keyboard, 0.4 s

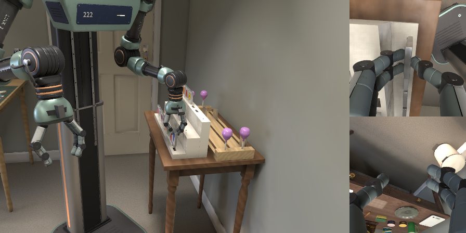R -262 365 616, 15 98 -14, 68 0 74, 56, tips 0 -37 145, 12 36 146, -12 36 146. L 32 514 1124, 5 100 1, -97 5 -23, 5, tips 0 12 145, 12 -11 147, -12 -11 147. Base. Camera 630, 2 37 93, 100 -6 0

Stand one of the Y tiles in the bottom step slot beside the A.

L> d1 f5 w1 q1 x5
